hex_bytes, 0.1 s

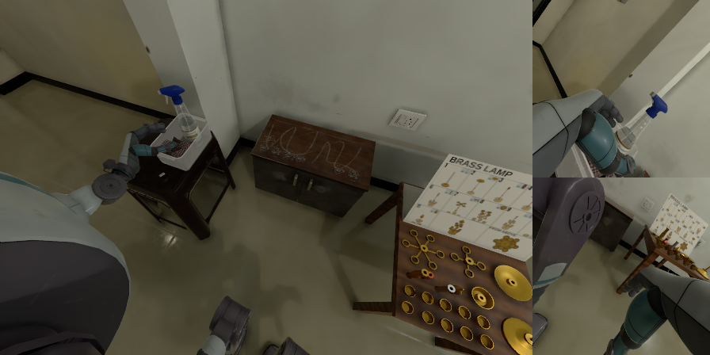R 226 872 -281, 0 100 1, 50 -1 87, 119, tips 21 -14 152, 30 130 154, 6 130 155. L -367 543 515, 76 21 61, 61 9 -79, 72, tips 21 -11 153, 30 -104 155, 6 -104 154. Base. Head 30 58. Camera 1214, 0 85 53, 100 0 0

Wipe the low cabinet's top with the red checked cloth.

8008008008008008000008008008008008008008008008007F3808815747776845645800800800800800800800800800800800800800800
